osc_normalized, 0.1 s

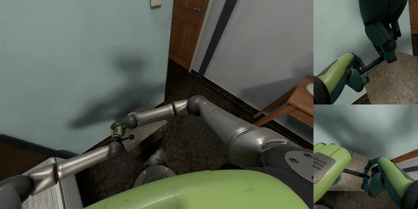R 480 57 261, -6 -3 -100, 100 4 -6, 0, tips 17 35 107, 22 55 108, 7 45 63, -10 43 56, -22 41 51. L 486 135 225, 41 -17 -90, -91 -18 -38, 0, tips 17 -41 104, 19 -51 106, 7 -44 65, -10 -43 57, -22 -41 52. Camera 121 -19 949, 57 -15 -81, -25 -97 0

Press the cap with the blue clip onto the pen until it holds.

[0.009, -0.008, -0.028, 0.015, 0.087, -0.023, 1.00, 0.000, 0.000, 0.000, 0.000, 0.000, 0.000, 0.000, 0.000, 0.000, 0.000, 0.000, 0.000, 0.000, 0.000, 0.000, 0.008, 0.004, -0.010, 0.035, 0.018, -0.007, 1.00, -0.003, 0.016, 0.006, -0.003, -0.013, 0.006, 0.000, 0.000, 0.000, 0.000, 0.000, 0.000, -0.002, -0.002, -0.007]
